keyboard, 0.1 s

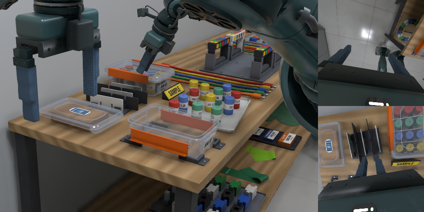R -31 346 1186, -40 90 17, 38 0 92, 22. L -127 213 563, 0 100 0, 50 0 86, 110. Base. Camera 1213, 1 36 93, 100 -4 0

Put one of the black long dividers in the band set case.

R> a4 f5 w2
